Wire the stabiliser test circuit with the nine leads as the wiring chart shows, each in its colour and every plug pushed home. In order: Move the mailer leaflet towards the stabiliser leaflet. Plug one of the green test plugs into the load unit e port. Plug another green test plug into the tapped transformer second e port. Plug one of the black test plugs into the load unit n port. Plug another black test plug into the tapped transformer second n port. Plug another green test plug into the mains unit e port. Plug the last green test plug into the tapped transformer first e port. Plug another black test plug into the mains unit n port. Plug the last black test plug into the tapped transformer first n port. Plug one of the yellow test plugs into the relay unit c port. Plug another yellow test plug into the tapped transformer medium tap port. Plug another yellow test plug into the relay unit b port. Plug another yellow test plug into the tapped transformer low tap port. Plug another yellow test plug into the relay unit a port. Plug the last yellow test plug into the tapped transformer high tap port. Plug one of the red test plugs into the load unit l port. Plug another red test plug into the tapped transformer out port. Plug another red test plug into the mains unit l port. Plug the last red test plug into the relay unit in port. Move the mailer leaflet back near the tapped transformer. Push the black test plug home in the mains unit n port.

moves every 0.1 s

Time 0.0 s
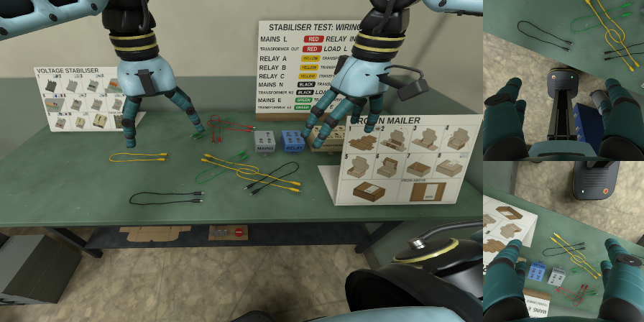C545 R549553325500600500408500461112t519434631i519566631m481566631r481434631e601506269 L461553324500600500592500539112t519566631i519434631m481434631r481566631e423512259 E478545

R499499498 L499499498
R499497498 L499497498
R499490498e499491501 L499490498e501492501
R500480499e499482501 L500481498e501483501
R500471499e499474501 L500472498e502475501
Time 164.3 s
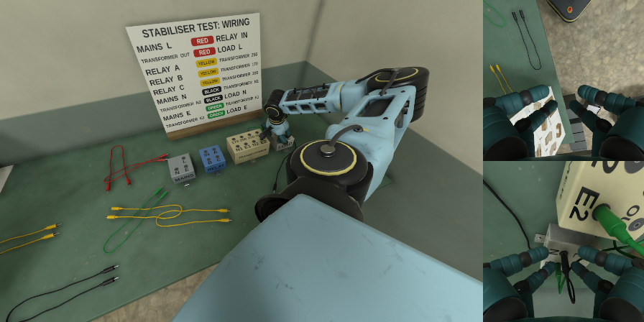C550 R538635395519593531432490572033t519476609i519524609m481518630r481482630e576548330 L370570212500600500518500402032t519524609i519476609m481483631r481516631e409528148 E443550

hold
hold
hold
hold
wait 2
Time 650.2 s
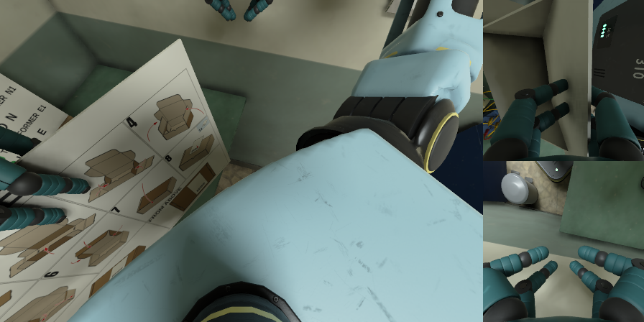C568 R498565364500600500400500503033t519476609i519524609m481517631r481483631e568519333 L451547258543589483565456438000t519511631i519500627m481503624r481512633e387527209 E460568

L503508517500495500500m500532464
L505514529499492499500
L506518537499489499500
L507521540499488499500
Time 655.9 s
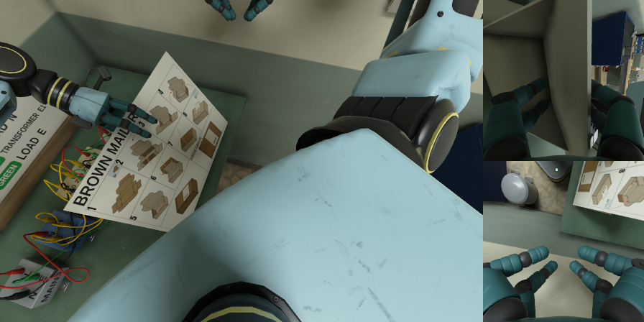C568 R498565364500600500400500503033t519476609i519524609m481517631r481483631e568519333 L440593307573567491563427472050t519535631i519468630m481468630r481535631e396554235 E460568

Lt500499500i500498501m500498501r500499500
Lt500499500
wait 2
L499498499
L496495500
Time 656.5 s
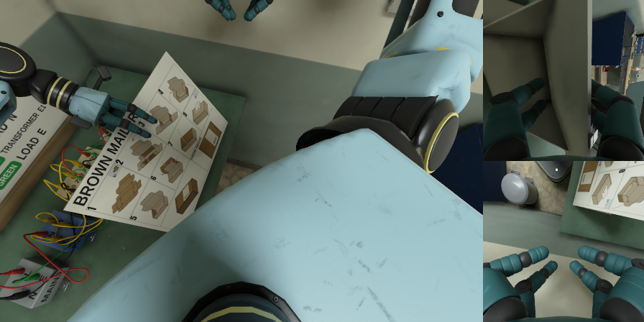C568 R498565364500600500400500503033t519476609i519524609m481517631r481483631e568519333 L440593307573567491563427472051t518534631i519466631m481466631r481535631e396554235 E460568

L491488501499500500500
L484476503
L479464505499501500500
L476457506
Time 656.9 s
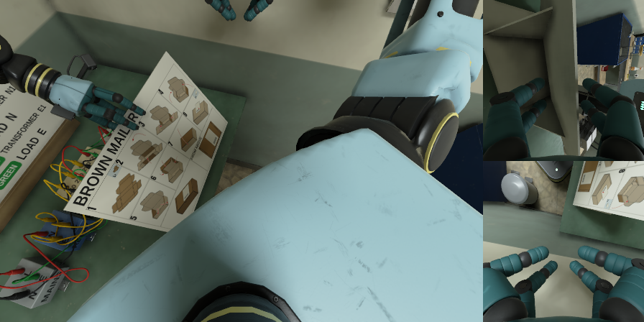C568 R498565364500600500400500503033t519476609i519524609m481517631r481483631e568519333 L435585309573567490563427473051t518534631i519466631m481466631r481535631e396551237 E460568

L478460505
L485472503
hold
L498494499
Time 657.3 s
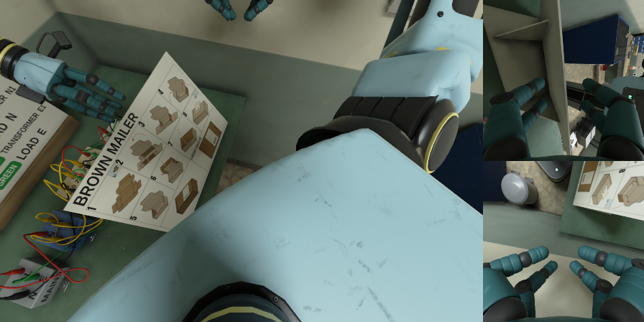C568 R498565364500600500400500503033t519476609i519524609m481517631r481483631e568519333 L430577310573567490563427473051t518534631i519466631m481466631r481535631e398547239 E460568

hold
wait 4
L499500498
hold
hold
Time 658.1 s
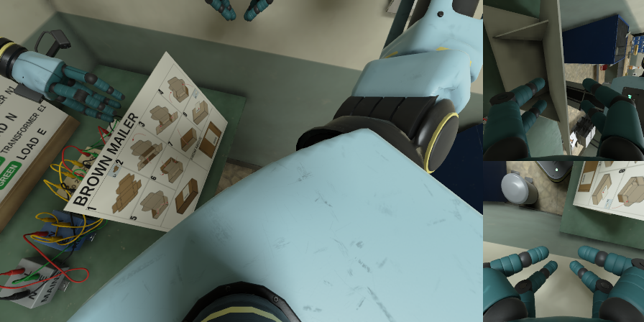C568 R498565364500600500400500503033t519476609i519524609m481517631r481483631e568519333 L430577310573567489563427473051t518534631i519466631m481466631r481535631e398546240 E460568

hold
L486486494500498501500
L472473489500496503500
L457465475499492506500e483477474
L449465460498488509500
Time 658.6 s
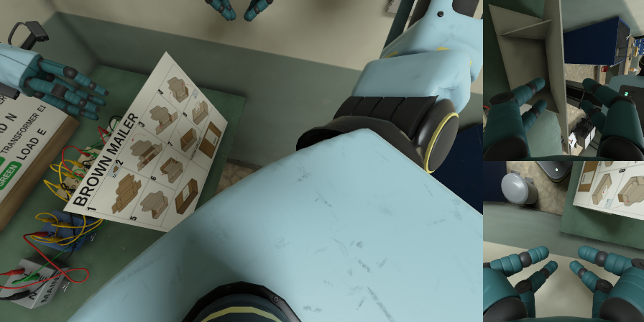C568 R498565364500600500400500503033t519476609i519524609m481517631r481483631e568519332 L423571307572569492566429476051t518534631i519466631m481466631r481535631e396543236 E460568

L447472446497484512500
L447479436495481513500
L449487431493479514500
L450493429491477515500
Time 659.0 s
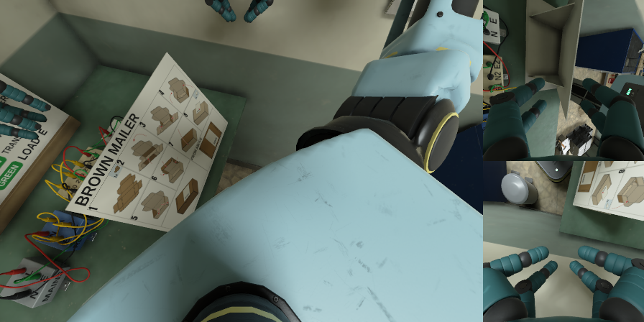C568 R498565364500600500400500503033t519476609i519524609m481517631r481483631e568519333 L409564293564577501576436489051t518534631i519466631m481466631r481535631e387539215 E460568

L452498429489475515500
L452503429486473515500e497495433
L453508430484472514500e502497438
L454512430482470513500
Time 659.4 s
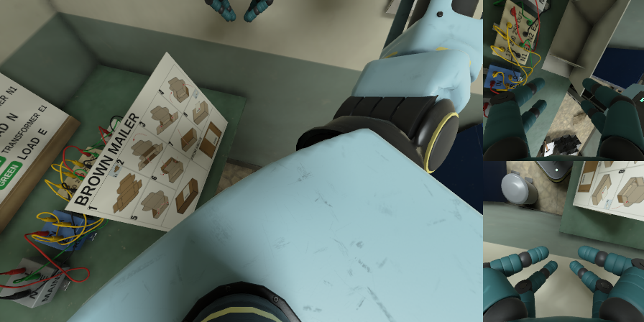C568 R498565364500600500400500503033t519476609i519524609m481517631r481483631e568519333 L391564269548588508585452523051t518534631i519466631m481466631r481535631e385537193 E460568

L455516431480469511500
L456519432478468509500
L457523433477467507500
L458527434476466505500
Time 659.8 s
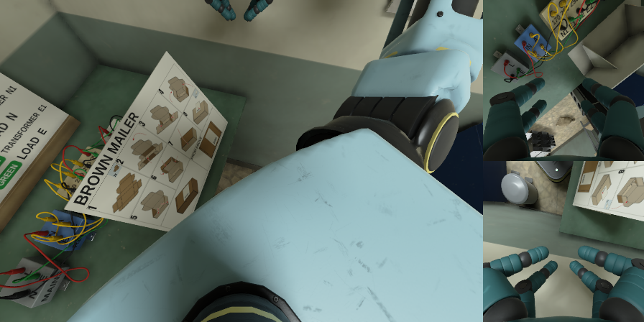C568 R498565365500600500400500503033t519476609i519524609m481517631r481483631e568519333 L377570247537593503574469560051t518534631i519466631m481466631r481535631e387538179 E460568

L460533434476466503500
L463540435476466500500
L468551440479469499500
L475561446481473498500
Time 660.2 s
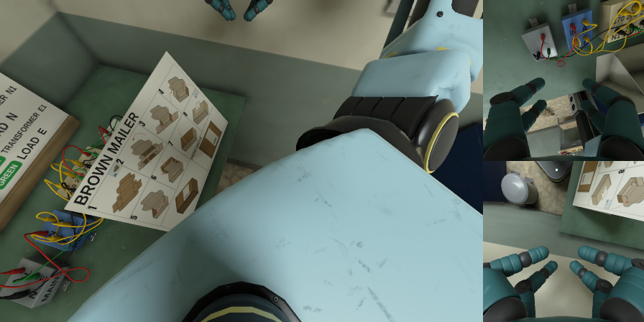C568 R498565365500600500400500503033t519476609i519524609m481517631r481483631e568519333 L366579230537593494550485585051t518534631i519466631m481466631r481535631e390542170 E460568

L483571457486480498500
L489576467489485498500
L494571478
L497560487496495500500
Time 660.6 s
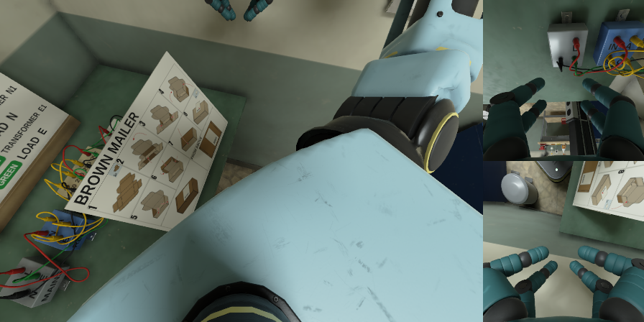C567 R498565365500600500400500503033t519476609i519524609m481517631r481483631e568519333 L360604216543590489529498596051t518534631i519466631m481466631r481535631e391546168 E460568

L500539493
L501521496
hold
hold
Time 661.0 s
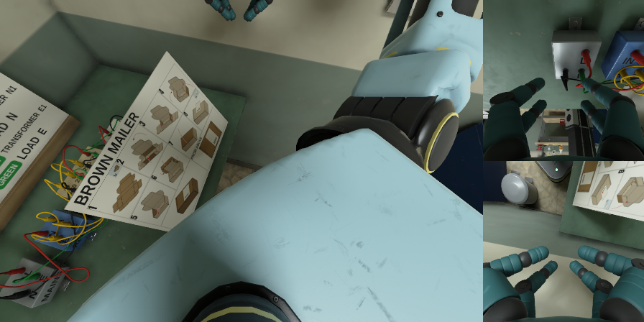C568 R498565365500600500400500503033t519476609i519524609m481517631r481483631e568519333 L360614214543590488527500596051t518534631i519466631m481466631r481535631e391548169 E460568

hold
hold
hold
hold
L501499501
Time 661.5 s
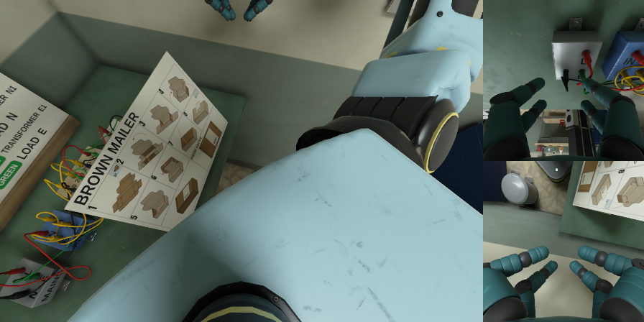C568 R498565365500600500400500503033t519476609i519524609m481517631r481483631e568519333 L360614214542590488527500596051t518534631i519466631m481466631r481535631e391548169 E460568

hold
L502499501
Lt500501499
hold
hold
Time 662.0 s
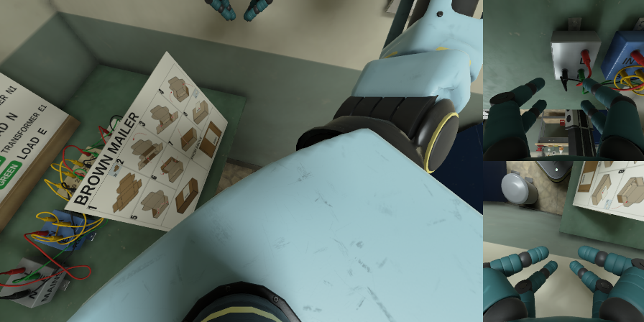C568 R498565365500600500400500503033t519476609i519524609m481517631r481483631e568519333 L360614215542590488527500596052t518535631i519466631m481466631r481535631e391548169 E460568

hold
Lt500500501
Lt500501501i500498500m500498500r500501500
Lt500509502i500490502m500490502r500509502
Lt500520502i500479502m500479502r500520502
Lt500524500i500472500m500472500r500528500
Lt500523498i500475498m500475498r500525498
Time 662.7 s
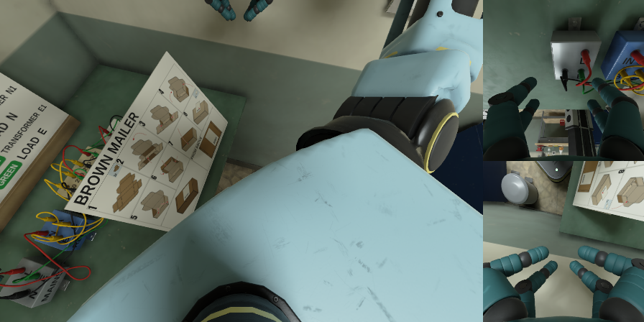C568 R498565365500600500400500503033t519476609i519524609m481517631r481483631e568519333 L360614214542590488527500596086t518552633i519450634m481450633r481550633e391548169 E460568

Lr500516498
hold
Li500497499
Lm500499500
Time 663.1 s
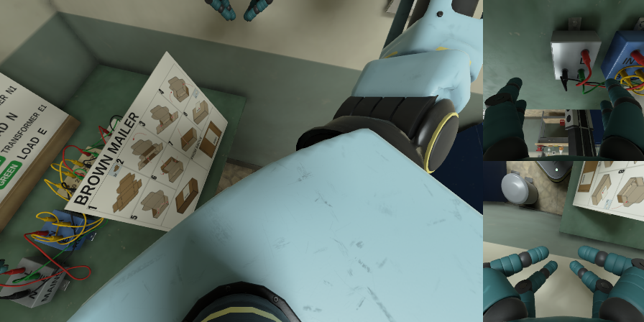C568 R498565365500600500400500503033t519476609i519524609m481517631r481483631e568519333 L360614214542590488527500596112t518566631i519434631m481434631r481566631e391548169 E460568

L501500499500496501500t500488500i500512500m500512500r500488500
L501500498501491502500i500512500
L501501497501485503500t500488500i500511500m500511500r500489500
L501501496501483504500t500489499i500510499m500510499r500490499
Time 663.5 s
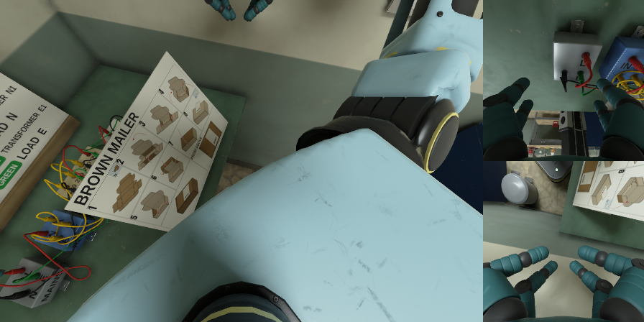C568 R498565365500600500400500503033t519476609i519524609m481517631r481483631e568519333 L360614214541591493517500599091t518553631i519446631m481446631r481554631e391548167 E460568

L502501496501481504500t500488497i500511500m500511500r500489500
L502501496500481504500t500488491i500511496m500511496r500489496
L502501496500481504500t500483484i500512490m500512490r500488490
L502502496500481504500t500485484i500515485m500515485r500485485
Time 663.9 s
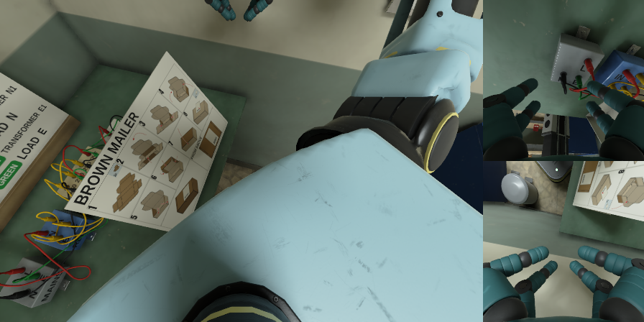C568 R498565365500600500400500503033t519476609i519524609m481517631r481483631e568519333 L360615213538593501496500600059t518535620i519459626m481459626r481541626e394547163 E460568

L503502495500481503500t500488488i500515484m500515484r500485484
L503502495500480503500t500492492i500512487m500512487r500488487
L503501496500484503500t500498497i500509490m500509490r500491490
L502500497500489502500t500498498i500503496m500503496r500497496
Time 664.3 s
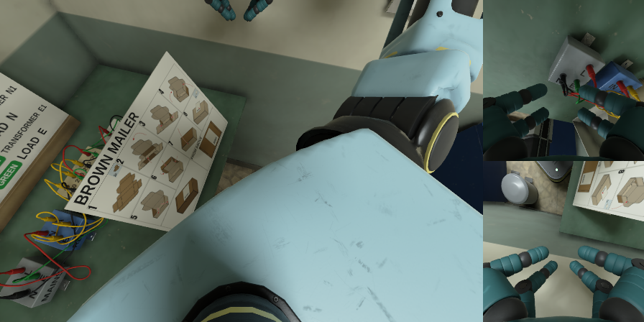C567 R498565365500600500400500503033t519476609i519524609m481517631r481483631e568519334 L360616212534594508477500597035t518525610i519474611m481474611r481526611e397546158 E460568

Li500502497m500502497r500498497
Lt500498499i500501499m500502499r500498499
Lt500494497i500509496m500509496r500491496
Lt500498499i500503499m500503499r500497499
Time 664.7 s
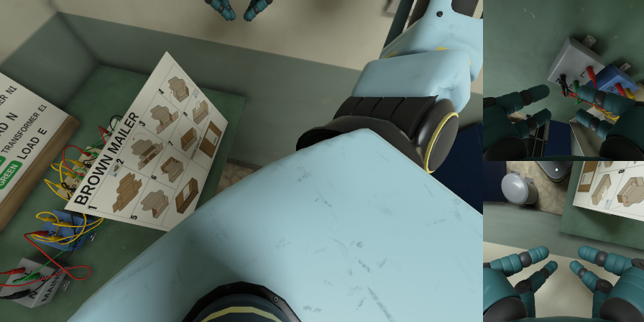C568 R498565365500600500400500503033t519476609i519524609m481517631r481483631e568519333 L360616212533594509474500596028t518522608i519478609m481478609r481522609e398546157 E460568

Lt500501500i500500499m500499500r500501500
Li500497501
hold
Lm500499500r500501500
Li500499500
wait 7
Lm500506504r500494504
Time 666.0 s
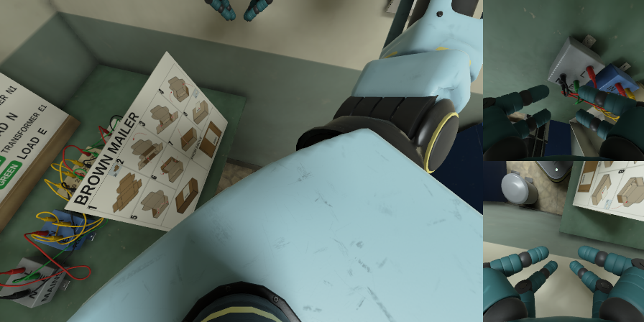C567 R498565365500600500400500503033t519476609i519524609m481517631r481483631e568519333 L360616212533594509474500596032t518524609i519476609m481476609r481524609e398546157 E460568

hold
hold
Lm500506503r500494503
Lm500506503r500494503
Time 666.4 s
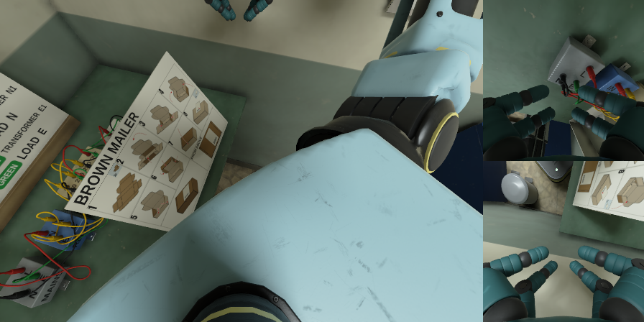C567 R498565365500600500400500503033t519476609i519524609m481517631r481483631e568519333 L360616212533594509474500596032t518524609i519476609m481482613r481518613e398546157 E460568

Lm500506503r500494503
Lm500506503r500494503
Lm500507502r500493502
Lm500507502r500493502
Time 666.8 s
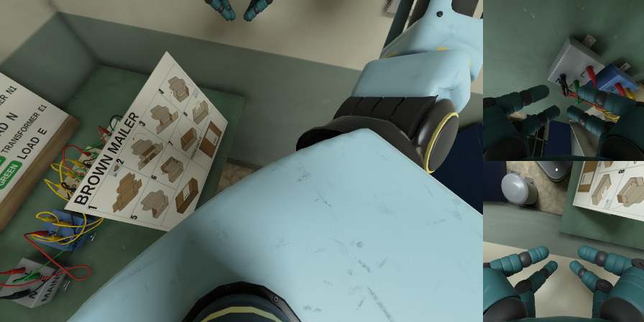C567 R498565365500600500400500503033t519476609i519524609m481517631r481483631e568519333 L360616212533594509474500596032t518524609i519476609m481489617r481511617e398546157 E460568

Lm500507502r500493502
Lm500506502r500494502
Lm500503503r500497503
Lm500500503r500500503
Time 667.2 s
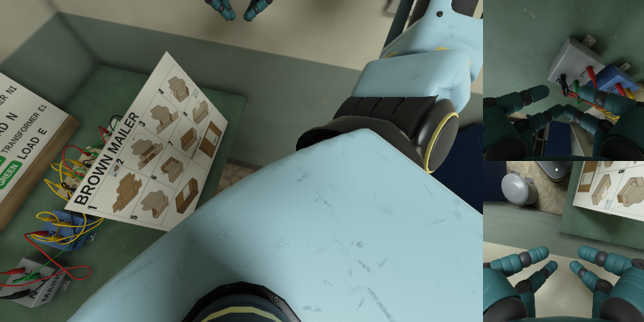C567 R498565365500600500400500503033t519476609i519524609m481517631r481483631e568519333 L360616212533594509474500596032t518524609i519476609m481493621r481507621e398546157 E460568

Lm500499504r500501504
Lm500503502r500498503
Lm500497504r500503504
Lm500496504r500504504
Lm500494504r500506504
Lm500494504r500506504
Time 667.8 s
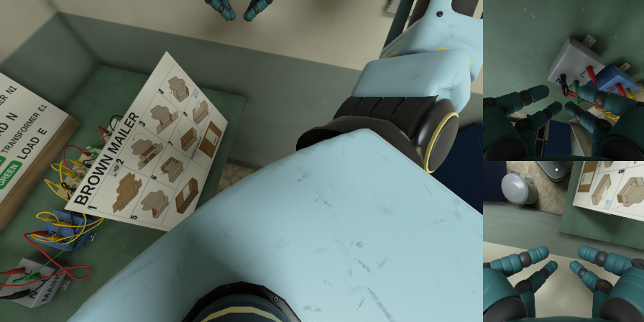C567 R498565365500600500400500503033t519476609i519524609m481517631r481483631e568519333 L360616212533594509474500596032t518524609i519476609m481490627r481511627e398546157 E460568

Lm500495504r500505504
Lm500495503r500504503
Lm500497502r500503502
hold
hold
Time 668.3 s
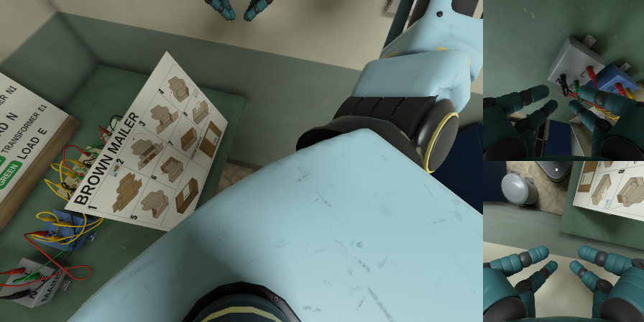C567 R498565365500600500400500503033t519476609i519524609m481517631r481483631e568519333 L360616212533594509474500596032t518524609i519476609m481484631r481516631e398546157 E460568

L502509500
L502518499500501500500
L502523499
L501521499
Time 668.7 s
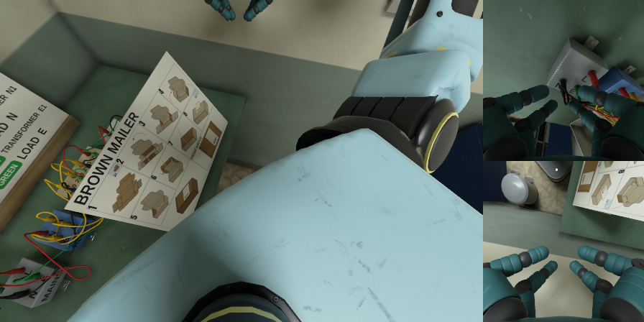C568 R498565365500600500400500503033t519476609i519524609m481517631r481483631e568519333 L361621212533594509475500597032t518524609i519476609m481484631r481517631e397547158 E460568

L501514499
hold
hold
L501501500
hold
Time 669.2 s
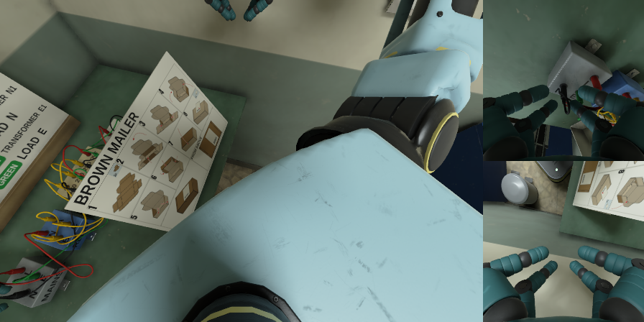C567 R498565365500600500400500503033t519476609i519524609m481517631r481483631e568519333 L361624212533594509475500597032t518524609i519476609m481484631r481516631e397547159 E460568

hold
hold
L503503500
L504507500
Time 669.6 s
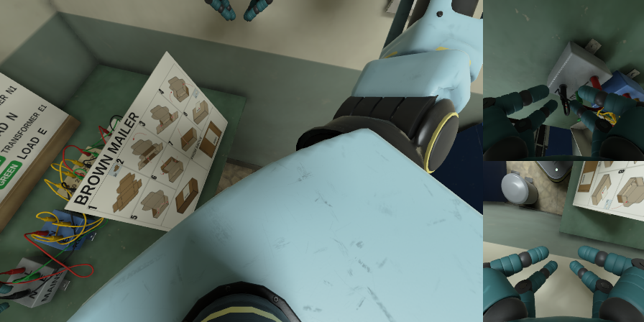C568 R498565365500600500400500503033t519476609i519524609m481517631r481483631e568519333 L361624212533594509475500597032t518524609i519476609m481484631r481516631e396547159 E460568

L504507500
hold
hold
hold
hold
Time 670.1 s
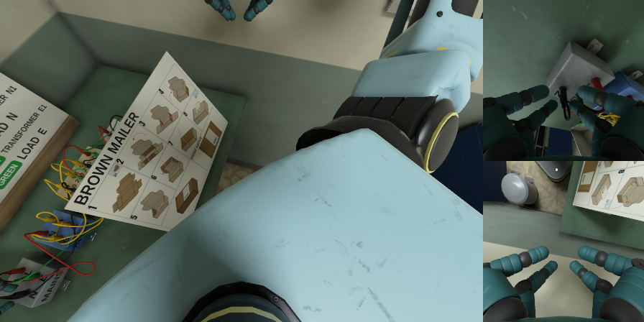C568 R498565365500600500400500503033t519476609i519524609m481517631r481483631e568519333 L361626212533594509475500597032t518524609i519476609m481484631r481516631e396547159 E460568

Lm500508500r500492500
Lm500517493r500483493
Lm500517493r500483493
Lm500517492r500483492
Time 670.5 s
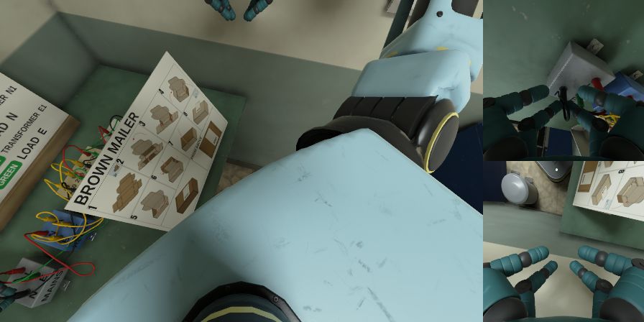C568 R498565365500600500400500503033t519476609i519524609m481517631r481483631e568519333 L362626212533594509475500597032t518524609i519476609m481492629r481509629e396547159 E460568

Lm500516491r500484491
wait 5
L501501499
L500503499
L500505499
L501507499
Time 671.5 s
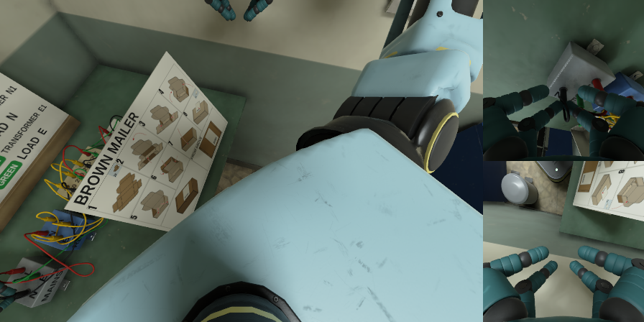C568 R498565365500600500400500503033t519476609i519524609m481517631r481483631e567519333 L361627212533594509475500597032t518524609i519476609m481492628r481508629e396548159 E460568

L501509499
L501511499
L501510499
L502510498
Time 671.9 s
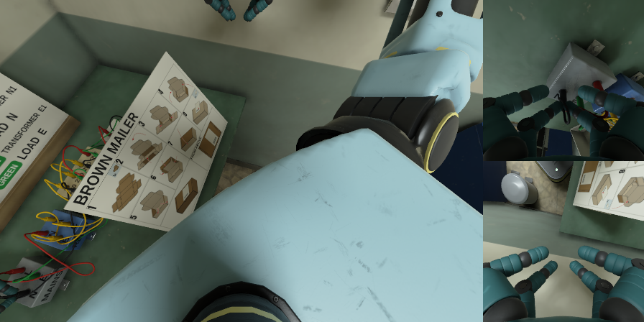C567 R497565365500600500400500503033t519476609i519524609m481517631r481483631e567519333 L361628212534594509474500597032t518524609i519476609m481492627r481508628e395548160 E460568

L502511499
hold
L502510500
L502510501
L501510500
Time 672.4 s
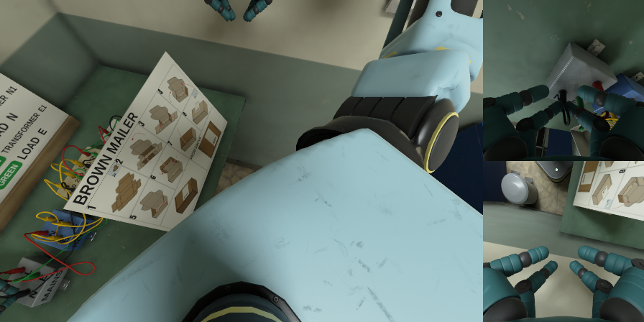C567 R497565365500600500400500503033t519476609i519524609m481517631r481483631e566519334 L361628213534594510475499597032t518524609i519476609m481492627r481508627e394548161 E460568

L500510500
L499510499
L499509498
L500505498
L501502498
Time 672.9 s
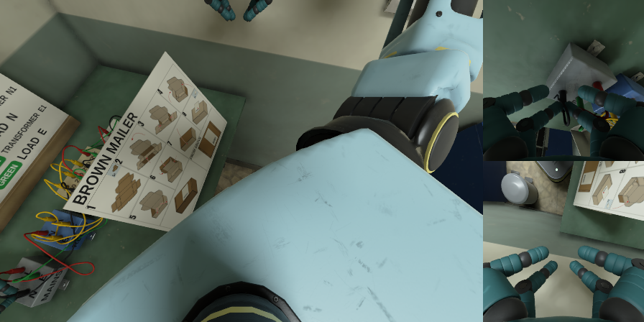C567 R497565365500600500400500503033t519476609i519524609m481517631r481483631e566519334 L360628212534594509475499597032t518524609i519476609m481492627r481508627e394548161 E460568

L501501499
hold
hold
hold
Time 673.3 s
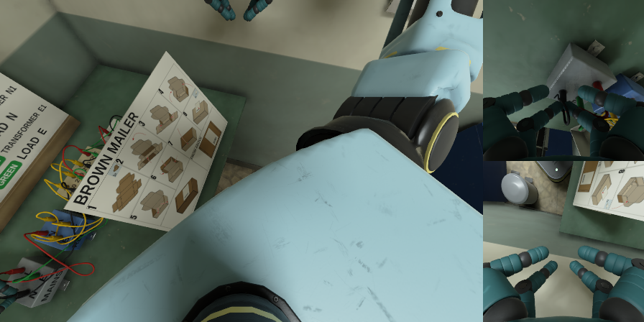C567 R498565365500600500400500503033t519476609i519524609m481517631r481483631e567519334 L361628212534594509475500597032t518524609i519476609m481492627r481508627e395548160 E460568

hold
Lm500492499r500510500
Lm500493498r500508499
Lm500493498r500507498
Lm500492499r500509499
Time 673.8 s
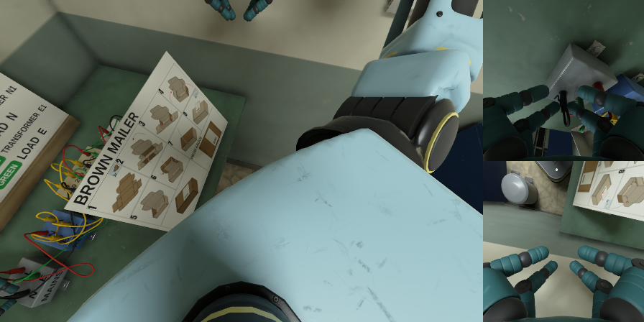C567 R498565365500600500400500503033t519476609i519524609m481517631r481483631e567519334 L361628212533594509475500597032t518524609i519476609m481487626r481513627e396548160 E460568

Lm500495503r500506503
Lm500500503r500502503
Lm500503503r500498503
Lm500502503r500498503
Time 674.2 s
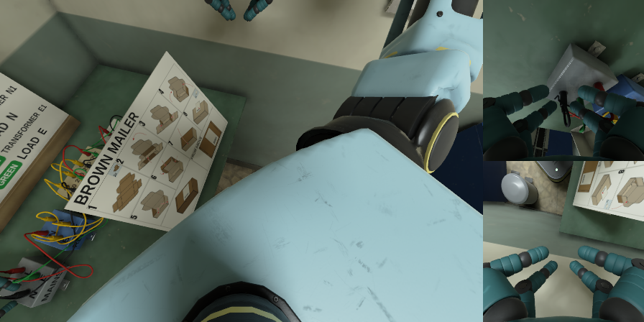C567 R498565365500600500400500503033t519476609i519524609m481517631r481483631e567519334 L361629212533594509475500597032t518524609i519476609m481483628r481517628e396548160 E460568

Lm500500503r500500503
Lr500501502
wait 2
L501496499
L502494500
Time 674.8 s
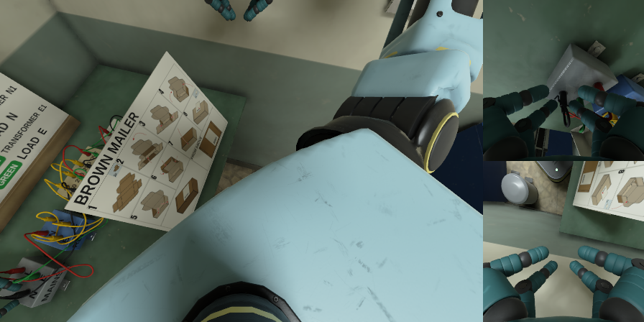C567 R498565365500600500400500503033t519476609i519524609m481517631r481483631e567519333 L361628212533594509475500597032t518524609i519476609m481483631r481516631e396548160 E460568

L502494500
hold
hold
hold
